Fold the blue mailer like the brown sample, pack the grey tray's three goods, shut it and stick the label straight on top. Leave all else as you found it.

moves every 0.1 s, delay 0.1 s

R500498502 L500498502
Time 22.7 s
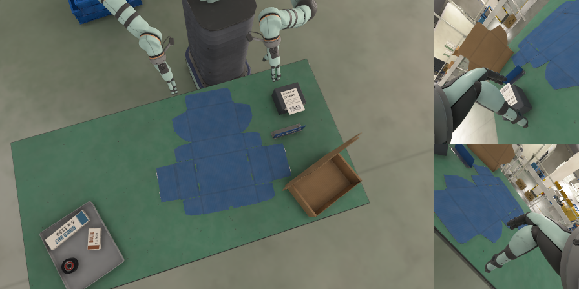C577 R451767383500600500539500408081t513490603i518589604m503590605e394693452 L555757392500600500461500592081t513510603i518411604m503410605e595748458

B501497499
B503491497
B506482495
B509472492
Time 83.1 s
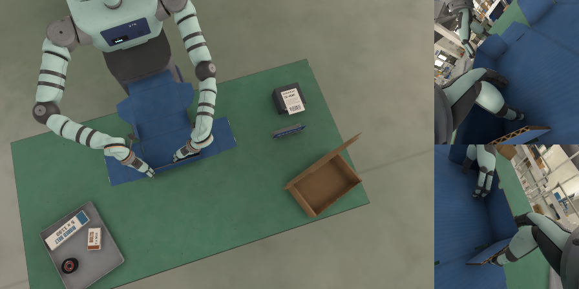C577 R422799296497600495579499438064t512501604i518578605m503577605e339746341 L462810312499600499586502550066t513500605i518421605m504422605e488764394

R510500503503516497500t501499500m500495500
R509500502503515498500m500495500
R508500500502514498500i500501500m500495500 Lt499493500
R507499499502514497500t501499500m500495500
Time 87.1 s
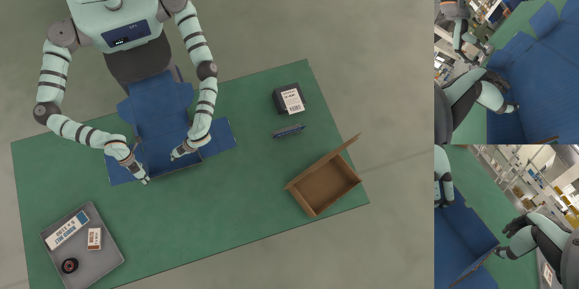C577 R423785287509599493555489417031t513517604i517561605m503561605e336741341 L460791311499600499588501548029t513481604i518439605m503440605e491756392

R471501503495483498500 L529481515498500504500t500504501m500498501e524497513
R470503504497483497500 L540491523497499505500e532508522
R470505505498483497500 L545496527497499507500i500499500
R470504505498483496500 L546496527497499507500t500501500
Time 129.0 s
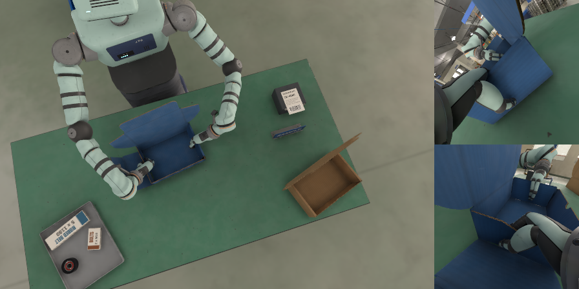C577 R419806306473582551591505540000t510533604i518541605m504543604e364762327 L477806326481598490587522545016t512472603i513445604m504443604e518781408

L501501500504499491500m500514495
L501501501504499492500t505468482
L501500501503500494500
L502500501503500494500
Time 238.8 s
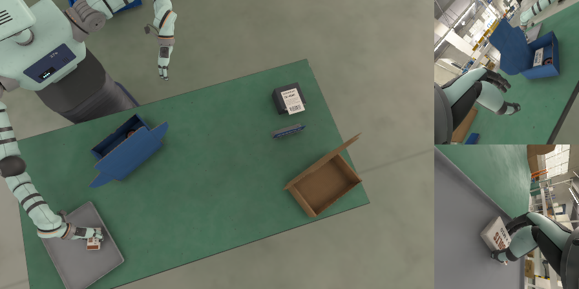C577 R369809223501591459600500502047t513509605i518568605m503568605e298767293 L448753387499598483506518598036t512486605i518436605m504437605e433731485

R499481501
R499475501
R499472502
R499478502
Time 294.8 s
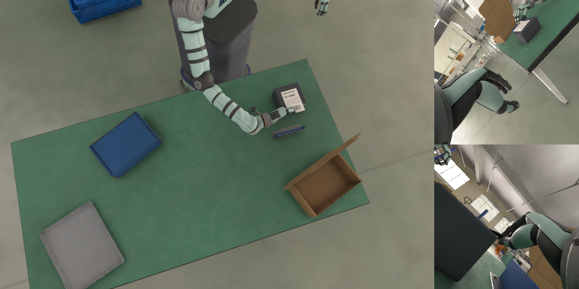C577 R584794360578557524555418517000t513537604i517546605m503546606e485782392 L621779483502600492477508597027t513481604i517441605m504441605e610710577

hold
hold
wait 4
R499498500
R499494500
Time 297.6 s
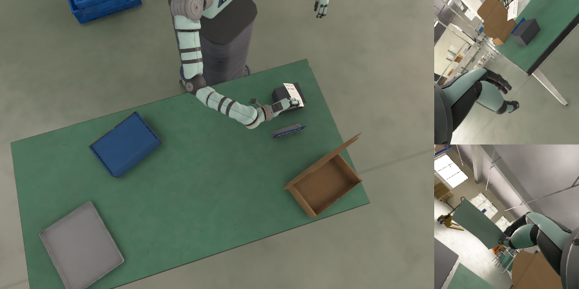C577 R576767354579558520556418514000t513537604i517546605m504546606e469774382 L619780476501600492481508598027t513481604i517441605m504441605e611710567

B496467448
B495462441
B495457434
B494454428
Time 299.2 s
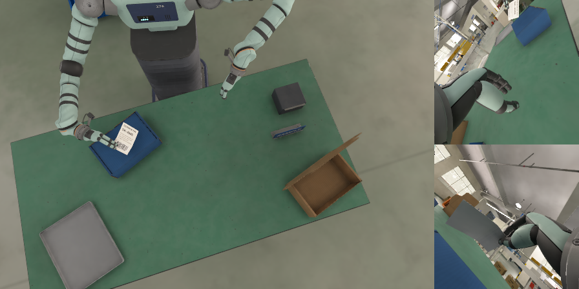C577 R395767315573557462550418473000t513537604i517546605m503545605e339774406 L508779376496600493552508585027t513481604i517441605m504441605e568710450

hold
hold
hold
hold
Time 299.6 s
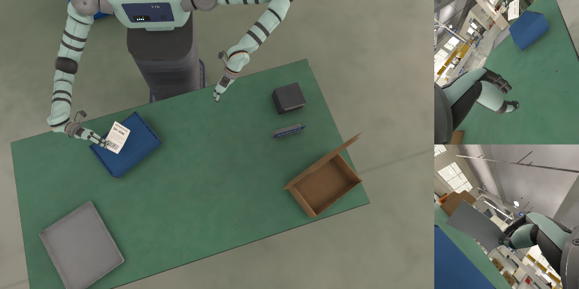C577 R389767316571557460550418472000t513537604i517546605m503545605e334774408 L504779374496600493554508584027t513481604i517441605m504441605e564710447

hold
hold
hold
hold
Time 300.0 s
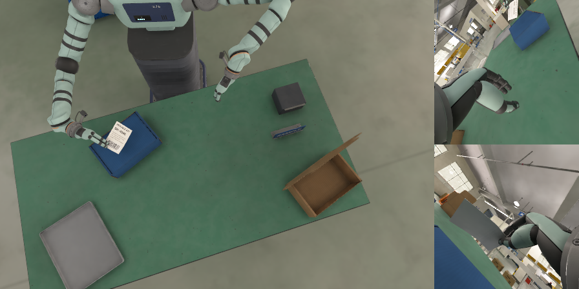C577 R389767316571557460550418472000t513537604i517546605m503545605e335774408 L504779374496600493554508584027t513481604i517441605m504441605e564710447

R500501504499506499500
R499504508498513498500
R497505509498516497500
R497505509498516497500
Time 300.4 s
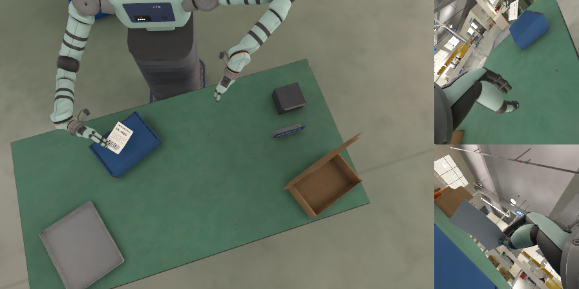C577 R389768317568556453546417468000t513537604i517546605m503545605e334778413 L504779374495600493554508584027t513481604i517441605m504441605e565710447

R498505509497515498500
R498504508497514498500
R499502505498509498500
hold
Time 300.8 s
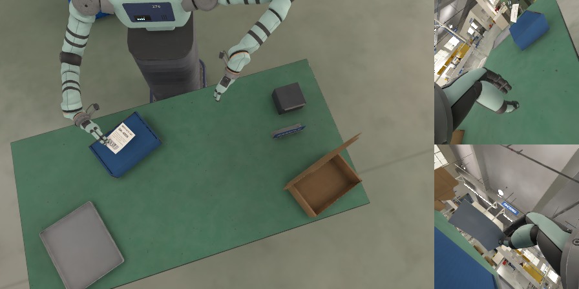C577 R387771320556551435534414461000t513537604i517546605m503545605e332785424 L504779374496600493554508584027t513481604i517441605m504441605e565710447

hold
hold
R502505500500501500500
R503512498499502501500
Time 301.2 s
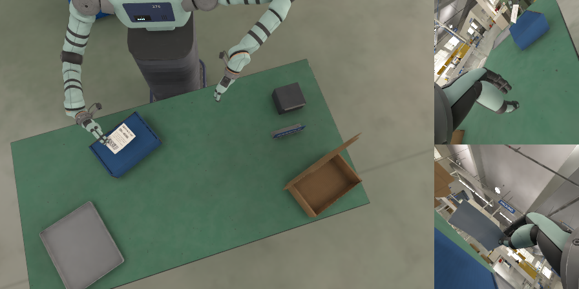C577 R387771320555551434533414461000t513537604i517546605m503545605e333785424 L504779374496600493554508584027t513481604i517441605m504441605e565710447

R504514498499502501500
R504513498499502501500
R502511499
R500508501
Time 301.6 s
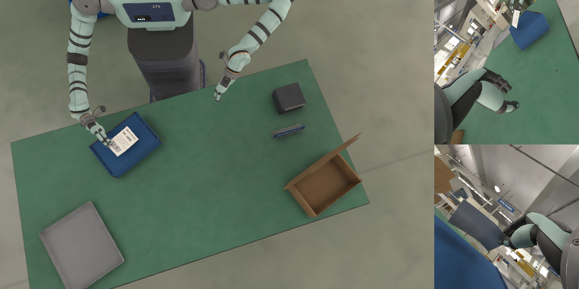C577 R389777319553551432533414461000t513537604i517546605m503545605e338789425 L504779374496600493554508584027t513481604i517441605m504441605e565710447

R498507502501500501500
R496506503
R496505504502500501500
R497505505503500502500
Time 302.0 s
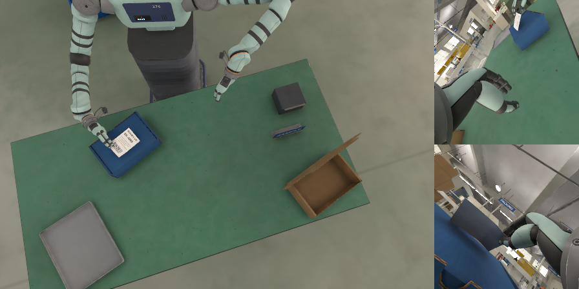C577 R388781319552552432534415460000t513537604i517546605m503545605e339790426 L504779374496600493554508584027t513481604i517441605m504441605e565710447

R497505504503500503500
R497505504502500502500
R497506504503500502500
R497506504504500503500
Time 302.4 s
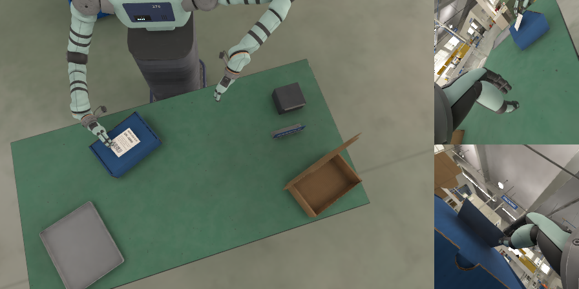C577 R387785321550556434537418457000t513537604i517546605m503545605e335788427 L504779374496600493554508584027t513481604i517441605m504441605e565710447

R498505503505500505500e482486496
R499505502506500505500e480482493
R498503502504500503500
hold
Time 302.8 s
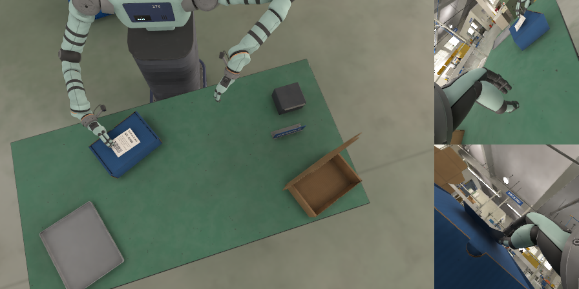C577 R386788321546564439542424451000t513537604i517546605m503545605e328783426 L504779374496600493554508584027t513481604i517441605m504441605e565710447

hold
hold
R499497500501499499500
R498496500503498497500
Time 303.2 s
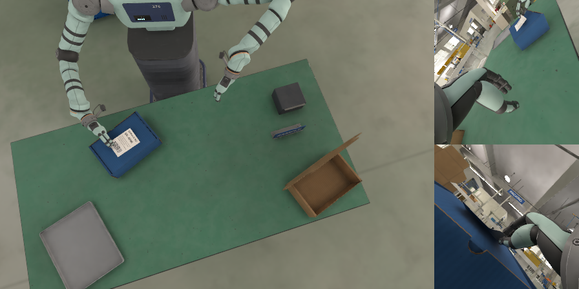C577 R386788322546565440542424450000t513537604i517546605m503545605e328783426 L504779374496600493554508584027t513481604i517441605m504441605e565710447

R498497500503498496500
R498497500502498497500
R498498499501497499500
R498498499500497500500
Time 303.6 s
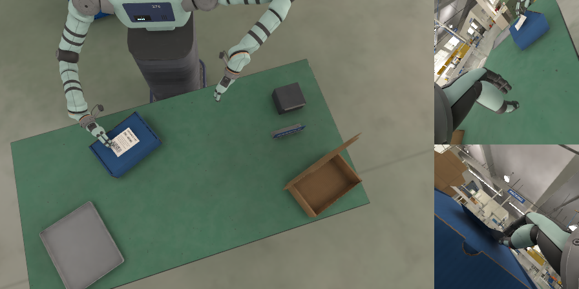C577 R385787321551565444540424449000t513537604i517546605m503545605e329783425 L504779374496600493554508584027t513481604i517441605m504441605e565710447

R499499500499497501500
R500499501498498502500
R500499502497499503500t499508497i500492497m500496499
R500500502497500503500
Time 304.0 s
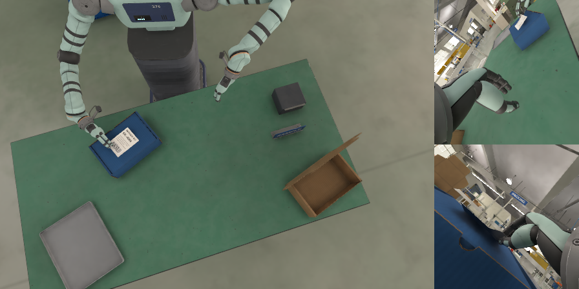C577 R385788321552565445543424451000t513537604i517546605m503545605e330783424 L504779374496600493554508584027t513481604i517441605m504441605e565710447

R500500501498500502500
R500499501
hold
hold
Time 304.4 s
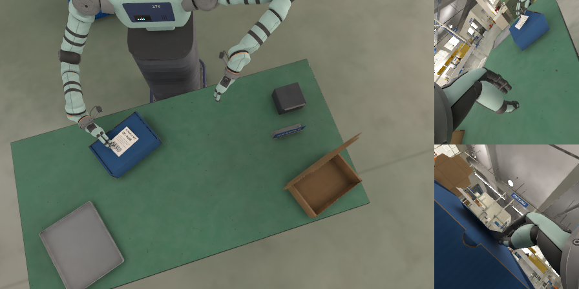C577 R385788321550565443546424454000t513537604i518545605m503545606e331784425 L504779374496600493554508584027t513481604i517441605m504441605e565710447

R499497501501501498500
R499497501503501497500
R500497501503501497500
R500497501502502497500
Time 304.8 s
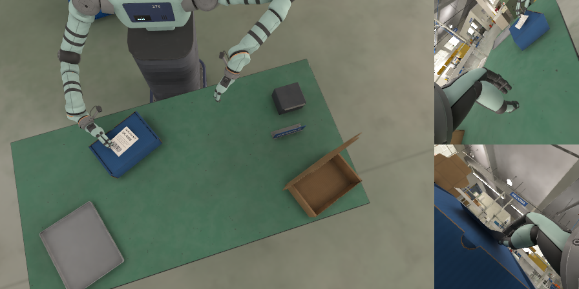C577 R385788321551565444544424452000t513537604i518545605m503545606e330783425 L504779374496600493554508584027t513481604i517441605m504441605e565710447

R501498501502504498500
R502498502501505500500
R502498503499503501500
R502499503497502502500
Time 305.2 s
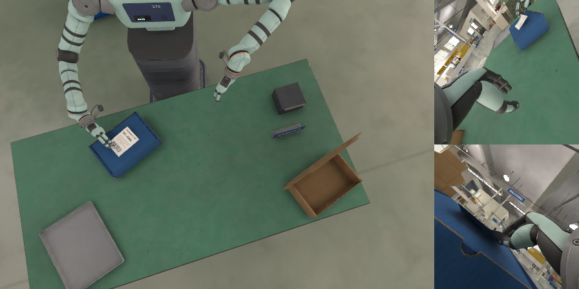C577 R385787321549566443539425447000t513537604i518545605m503545606e328782425 L504779374496600493554508584027t513481604i517441605m504441605e565710447

R502500502497501503500
R501500502497500504500
hold
R500499501
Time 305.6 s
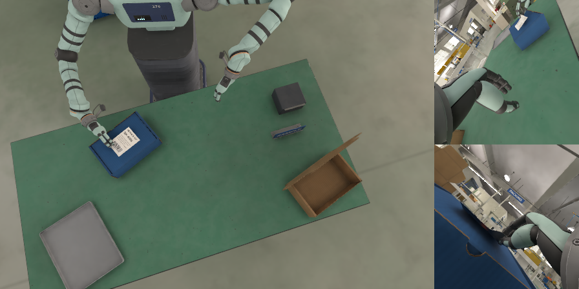C577 R386788322546565439542424450000t513537604i518545605m503545606e328782426 L504779374496600493554508584027t513481604i517441605m504441605e565710447

R500499501
Rt501509497i499494497m501495497
R500498501501500501500t500507498i499495498m501496498
R502497499506500505500t500502499i500498499m500499499
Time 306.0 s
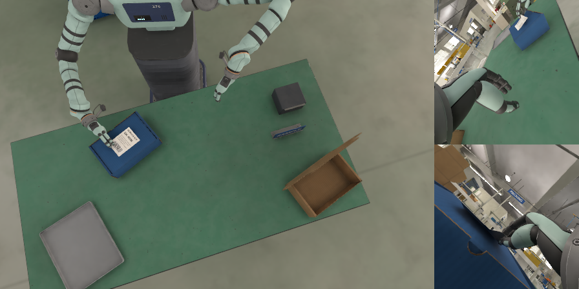C577 R386788322546565440542424450000t513537605i518546605m503545606e327782426 L504779374496600493554508584027t513481604i517441605m504441605e565710447

R503496497512499508500t500499500i501500500m499501500
R503495496515499510500t500499500i500501500m499502500
R503496496515499511500t500498500i500502500m500502500
R503496496515499511500t500497500i500503500m500503500
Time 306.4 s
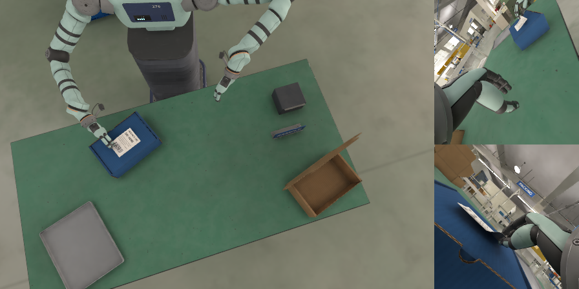C577 R387788321538578451550437440000t513536605i518547605m503546606e323773419 L504779374496600493554508584027t513481604i517441605m504441605e565710447

R503495496515499511500t500492500i500506500m500506500
R504496497515499511500t500485499i500511500m500510499
R504498497515499511500t500482499i500512501m500510500
R503499498514500512500t500484499i500507501
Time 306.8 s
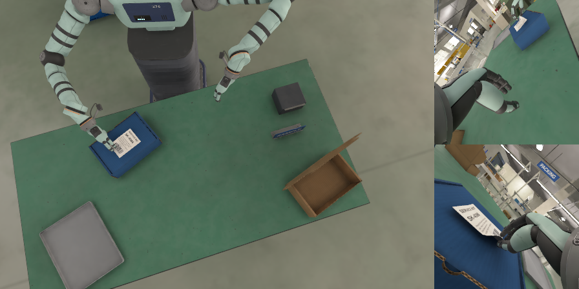C577 R388787319523594473561465429017t513525604i518555605m503555605e325762406 L504779374496600493554508584027t513481604i517441605m504441605e565710447

R503500499513500512500t500489499i499501500m501503500
R504500499514500512500
R504499499513500511500t500498500i500499500
R502498500508500507500t500501500
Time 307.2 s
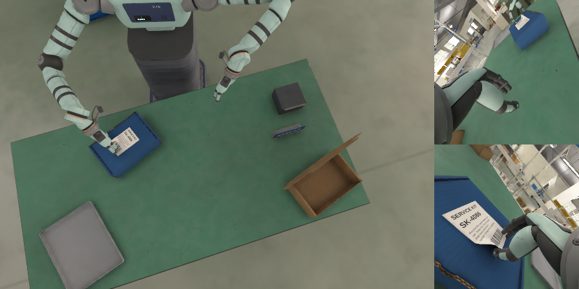C577 R389788318505600494564492424035t513512603i518559605m504559605e330754397 L504779374496600493554508584027t513481604i517441605m504441605e565710447

Rt500503500
Rt500500501i500499500m500499500
Rt500505500i500496499m500498499
R499499501t501509500i499494499m500497499
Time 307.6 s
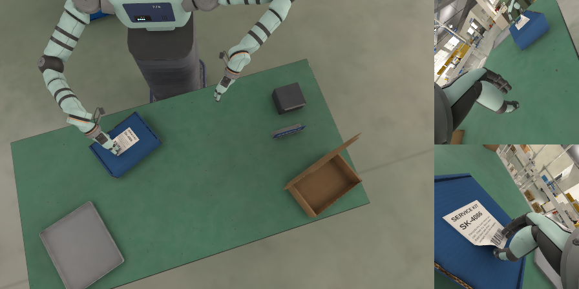C577 R390788318501600499565498424033t513513604i518558605m504559605e331753396 L504779374496600493554508584027t513481604i517441605m504441605e564710447

Rt501511499i499494498m500497499
hold
R501500500501500501500t500499501i500506501m500503501
R501501500504500504500
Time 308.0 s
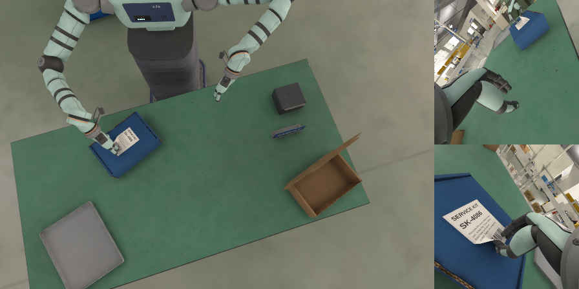C577 R389789318501600499565498424018t513523603i517552604m504556604e332752395 L504779374496600493554508584027t513481604i517441605m504441605e565710447

R501501500506500505500t500495502
R501502500506500505500
R500501500504500504500t501497501
Ri501501500
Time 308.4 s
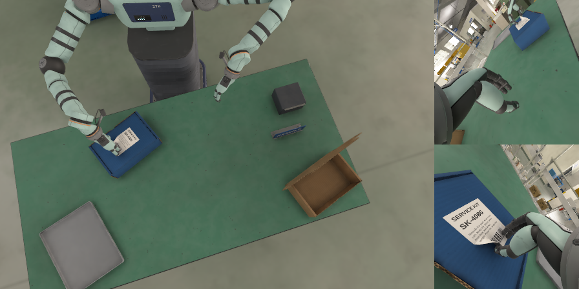C577 R390789318495600506565508424028t512518605i517558605m504559605e335750392 L504779374496600493554508584027t513481604i517441605m504441605e564710447

R499502501
Rt501500500
Ri501502501m499501500
R499501502t501494499i501509501m499507500
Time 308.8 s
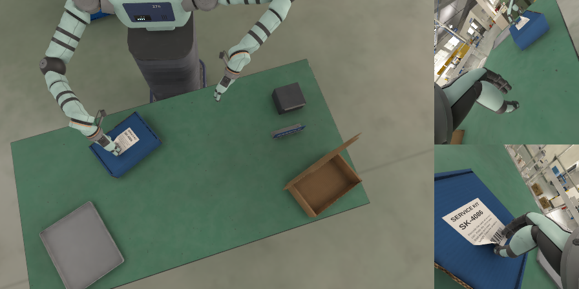C577 R390789318494600507564510424028t513518605i518558605m504559605e335750392 L504779374496600493554508584027t513481604i517441605m504441605e565710447

R498501503t501487499i500516500m499515500
R498501504t501485499i500519500m500517500
R498501504t500491500i500519500m500515500
R498502503t499499500i500515499m500510500
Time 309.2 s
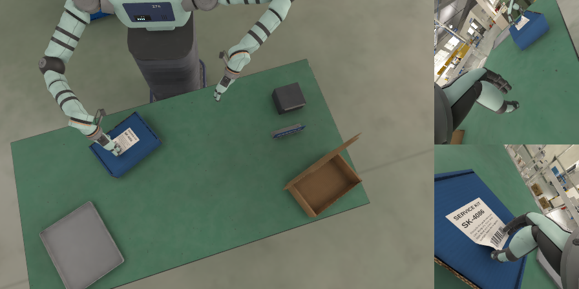C577 R389789319494600507565509424053t514506604i518569605m503572605e335750392 L504779374496600493554508584027t513481604i517441605m504441605e565710447

R498502502
R498502502m500502500
R497502503i500503500m500501501
R497502503t500501500i500499501m500499501
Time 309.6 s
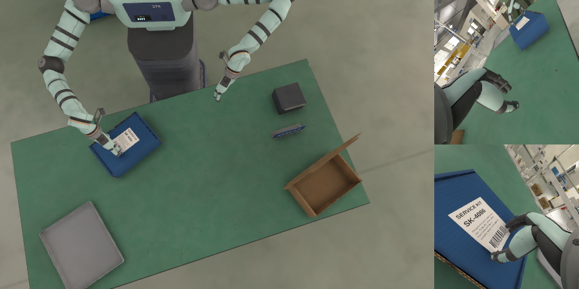C577 R389789320494600507565509424061t513506604i518581604m503578604e333750393 L504779374495600493554508584027t513481604i517441605m504441605e565710447

R497502503i500497501m500497501
R497502503i500495501m500496501
Ri500493500m500494501
Ri500492500m500493501
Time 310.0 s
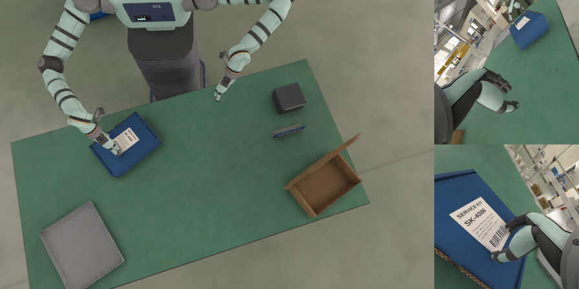C577 R388789320494600506565509424059t513507604i518579605m503578605e333750393 L504779374495600493554508584027t513481604i517441605m504441605e565710447

Ri500493500m500493501
Ri500497500m500497501
R500497501500500499500t500504500i500494500m500494500
R503491499498500497500i500494500m500489500
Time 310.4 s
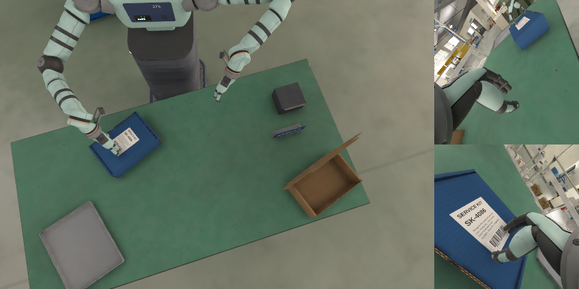C577 R388788320494600506565508424051t513508604i518570605m503573605e333750393 L504779374495600493554508584027t513481604i517441605m504441605e565710447

R506494498496500497500t500504500i500494500m500490500
R506505499497500497500t500504500i500495500m500495500
R504509500497500497500t500504500m500497500
R501505501496500497500t500504500m500499500
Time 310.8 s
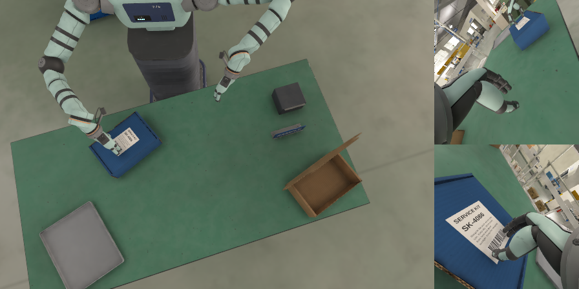C577 R391789319498600502565503424039t513512605i518564605m503564605e333751394 L504779374496600493554508584027t513481604i517441605m504441605e564710447

R500503502494500495500t500501500m500499500
R499502502491500492500t500505500i500497500m500498500
R498499502t501510498i500494499m500497499
R499495501499500499500t501512498i500493499
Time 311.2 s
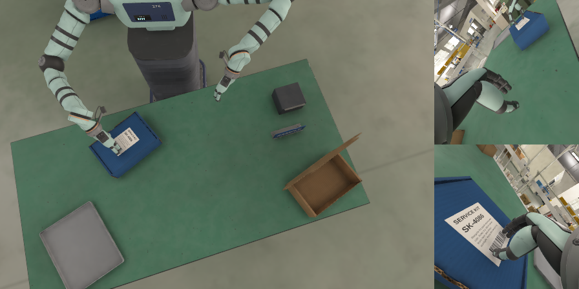C577 R391789319507599492565489424031t512517604i518560605m503561605e330756398 L504779374496600493554508584027t513481604i517441605m504441605e565710447

R505492504503500502500t500499500i500503500m500502500
R512490510505500505500t500495501i500505501
R516494514505500505500
R517500515505500504500
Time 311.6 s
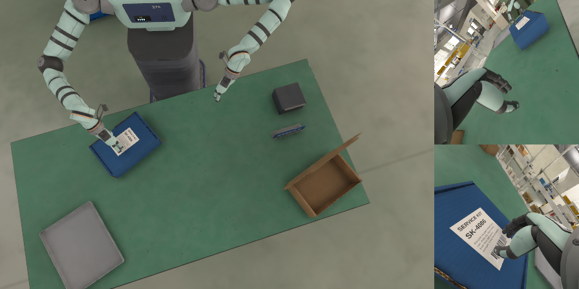C577 R395787322501600498565498424032t513517604i518562605m503562605e331752396 L504779374496600493554508584027t513481604i517441605m504441605e564710447

R511506511504500503500
R504509504502500502500
R500507501498500498500
R498503502493500494500
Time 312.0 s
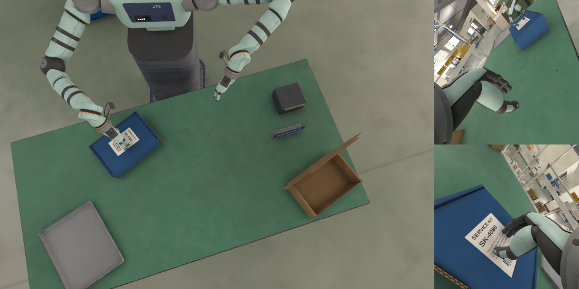C577 R398789325500600500565500424033t513516604i518561605m503562605e333753395 L504779374496600493554508584027t513481604i517441605m504441605e564710447

R498502502492500493500
R498501502494500495500i500502500
R501497503498500498500i500501500
R505490504503500502500
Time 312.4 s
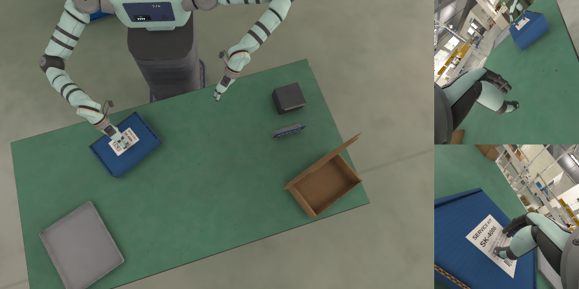C577 R398789325506599492564490424033t512517604i518563605m503562605e330756399 L504779374496600493554508584027t513481604i517441605m504441605e565710447

R511488509505500504500
R516493515505500505500
R515501514505500504500
R510509509504500503500
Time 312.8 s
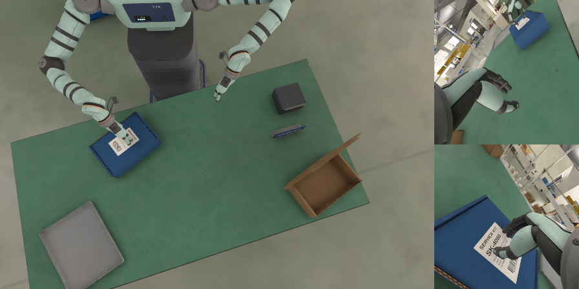C577 R404787330500600500565500424034t513516604i518563605m503562605e333753395 L504779374496600493554508584027t513481604i517441605m504441605e564710447

R504510504501500501500
R500505502498500498500
R499503502498500498500
hold
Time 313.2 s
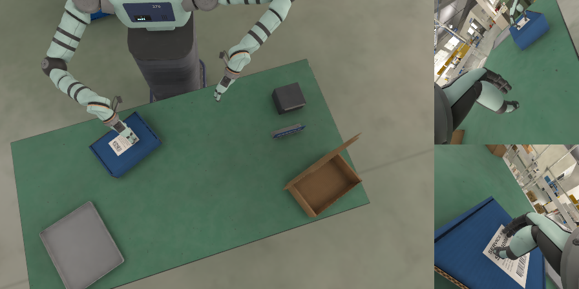C577 R406789331501600499565499424034t513516604i517562605m503562605e333755395 L504779374496600493554508584027t513481604i517441605m504441605e565710447

R499502501
Ri501500501
hold
R498502501497500497500
R498503502492500493500
R498499502
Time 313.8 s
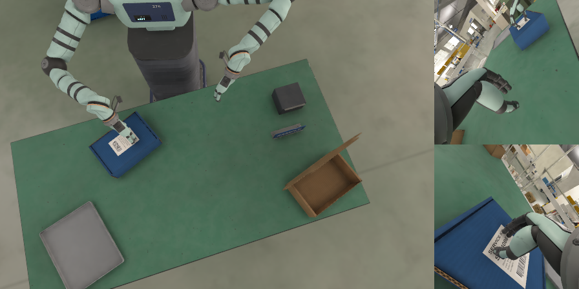C577 R406789331503600497564496424033t513516604i518562606m503563605e332756396 L504779374495600493554508584027t513481604i517441605m504441605e564710447

R498494502499499500500
R496491505505500504500
R493491511510500508500
R492498512510500509500
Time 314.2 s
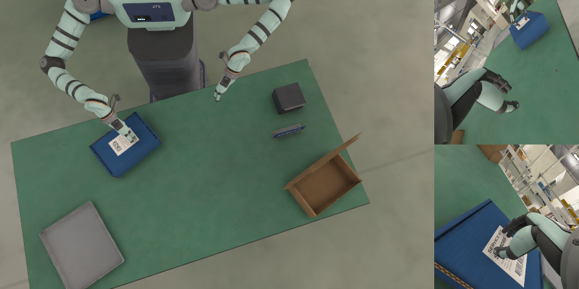C577 R404787333502600497565497424034t513516604i518563606m503563605e331753396 L504780374496600493554508584027t513481604i517441605m504441605e564710447

R495507508508500507500
R498508504505500504500
R499502501
R496497499499500500500i500500499
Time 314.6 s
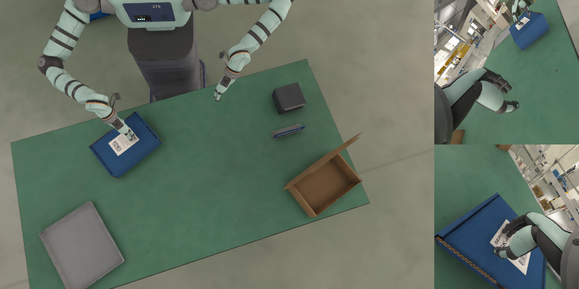C577 R402789336494600507564509424034t513516604i518563606m503563605e332751395 L504779374496600493554508584027t513481604i517441605m504441605e565710447

R492491496498500498500
R486490491498500498500
R481494487
R485502488500500501500
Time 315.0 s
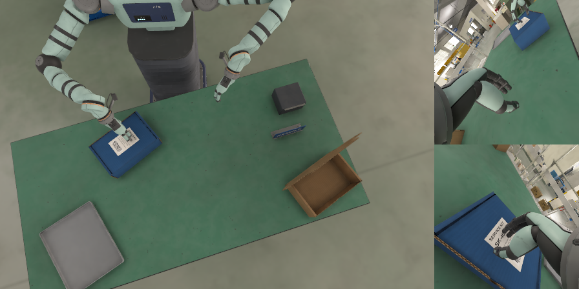C577 R398786333496600505564507424034t513516604i518562605m503563605e329750396 L504779374496600493554508584027t513481604i517441605m504441605e565710447

R493510493502500502500
R497509498
hold
R496496499499500500500i499501501
